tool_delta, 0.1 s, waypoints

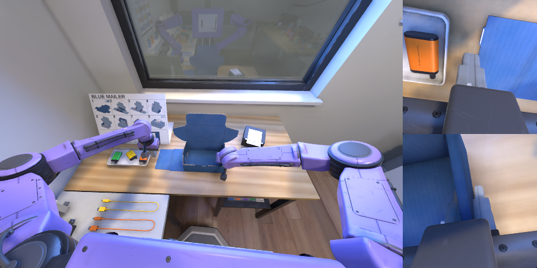R 123 657 376, 3 88 48, 100 -1 -5, 14. L -264 648 398, 0 100 0, 100 0 -5, 0. Base. Head 5 50. Camera 684, 0 76 64, 100 0 0

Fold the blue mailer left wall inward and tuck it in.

R498499506499502500498 L498502524500501499500 B500500500 E499505
